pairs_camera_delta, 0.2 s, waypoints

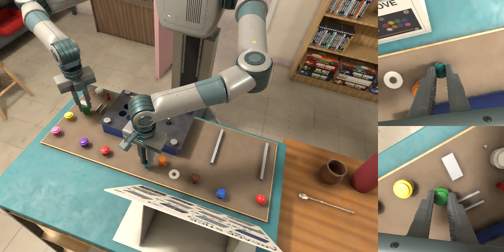R -419 -78 1020, -8 63 77, 81 -41 42, 23. L -146 123 884, -8 63 77, -92 -35 19, 17. Base. Camera 825, 8 -63 -77

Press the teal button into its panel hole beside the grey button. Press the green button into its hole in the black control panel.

R: position x=+1 y=-12 z=-13 grip=-23 | L: position x=+1 y=-16 z=-15 rotation rx=-0.4 ry=-0.5 rz=-0.9 grip=-17 | base forward=+0 left=+0 turn_left=+0.0
